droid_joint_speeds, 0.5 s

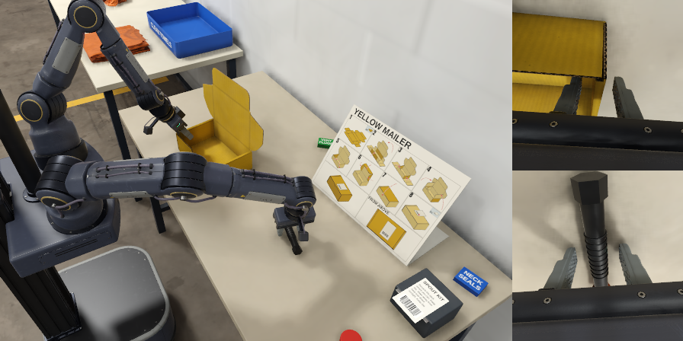R joints 34 63 17 48 -20 66 -96, 600 -425 16, 6 25 -97, -97 25 0, 52. L joints -33 45 -22 119 -107 16 127, 488 122 65, 50 7 -87, -14 99 0, 38. Torso joints 505. Base. Camera 132 -1071 972, 36 65 -67, 88 -48 0

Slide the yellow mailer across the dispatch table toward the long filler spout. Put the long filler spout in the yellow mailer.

[0.00, 0.00, 0.00, -0.01, 0.00, 0.01, 0.00, 0.89, -0.01, 0.01, 0.00, 0.00, 0.01, 0.00, -0.01, 0.93, 0.000, 0.000, 0.000, 0.000]
